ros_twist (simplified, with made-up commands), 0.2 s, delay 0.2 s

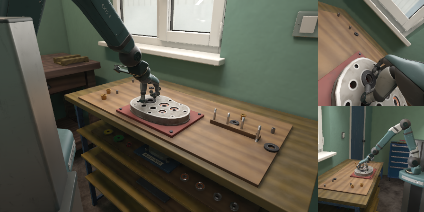R 354 -378 51, 0 0 -100, 59 -81 0, 27, tips 16 18 107, 16 75 108, 6 44 74. Base. Camera -421 -224 385, 88 -22 -41, -24 -97 1

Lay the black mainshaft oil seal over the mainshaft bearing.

twist: {linear: {x: -0.068, y: -0.055, z: 0.064}, angular: {x: 0.00, y: 0.00, z: -0.17}}
gripper: {position: 0.033}
thumb: {thumb_x: 0.002, thumb_y: 0.006, thumb_z: -0.002}
index: {index_x: 0.002, index_y: -0.014, index_z: -0.001}
middle: {middle_x: 0.000, middle_y: 0.000, middle_z: 0.000}
cmd_vel: {linear: {x: 0.000, y: 0.000}, angular: {z: 0.00}}
